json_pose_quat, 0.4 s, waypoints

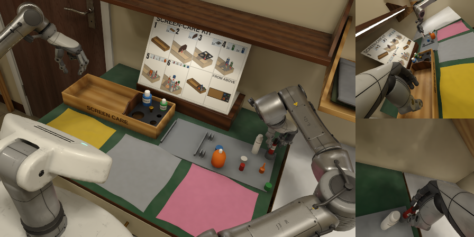R 721 -377 81, 0 0 -100, 71 -71 0, 24, tips 15 31 134, 26 70 136, 7 70 136, -11 44 72. L 621 411 190, -1 0 -100, -50 86 0, 35, tips 14 -25 134, 25 -76 135, 7 -76 135, -11 -43 71. Base. Camera -114 -281 800, 72 24 -65, 39 -92 9
{"right": {"position": [0.721, -0.377, 0.081], "rotation": [0.000, 0.924, 0.381, 0.001], "gripper": 0.024, "thumb": [0.015, 0.031, 0.134], "index": [0.026, 0.070, 0.136], "middle": [0.007, 0.070, 0.136], "ring": [-0.011, 0.044, 0.072]}, "left": {"position": [0.621, 0.411, 0.190], "rotation": [0.003, 0.261, -0.965, 0.001], "gripper": 0.035, "thumb": [0.014, -0.025, 0.134], "index": [0.025, -0.076, 0.135], "middle": [0.007, -0.076, 0.135], "ring": [-0.011, -0.043, 0.071]}, "base": [0.000, 0.000, 0.000]}

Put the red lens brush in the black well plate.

{"right": {"gripper": 0.007, "thumb": [0.017, 0.038, 0.134], "index": [0.026, 0.059, 0.136], "middle": [0.007, 0.061, 0.136]}, "left": {"index": [0.026, -0.076, 0.136]}}
